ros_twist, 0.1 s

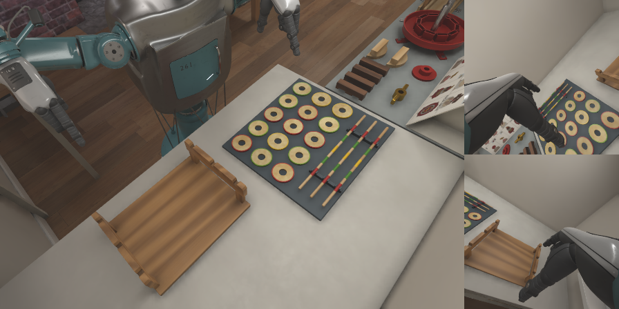R 419 -425 332, 2 11 -99, 100 -7 2, 72, tips 15 -12 123, 16 105 124, 6 44 74. L 519 38 348, 0 0 -100, -100 0 0, 72, tips 15 12 123, 16 -106 124, 6 -44 75. Base. Camera 921 -379 742, -47 30 -83, 62 78 -7

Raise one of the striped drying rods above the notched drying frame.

right_twist: {linear: {x: 0.063, y: -0.079, z: -0.113}, angular: {x: 0.57, y: -0.02, z: -0.21}}
right_gripper: {position: 0.072}
right_thumb: {thumb_x: 0.000, thumb_y: 0.000, thumb_z: 0.000}
right_index: {index_x: 0.000, index_y: 0.000, index_z: 0.000}
right_middle: {middle_x: 0.000, middle_y: 0.000, middle_z: 0.000}
left_twist: {linear: {x: 0.000, y: 0.000, z: 0.000}, angular: {x: 0.00, y: 0.00, z: 0.00}}
left_gripper: {position: 0.072}
left_thumb: {thumb_x: 0.000, thumb_y: 0.000, thumb_z: 0.000}
left_index: {index_x: 0.000, index_y: 0.000, index_z: 0.000}
left_middle: {middle_x: 0.000, middle_y: 0.000, middle_z: 0.000}
cmd_vel: {linear: {x: 0.000, y: 0.000}, angular: {z: 0.00}}
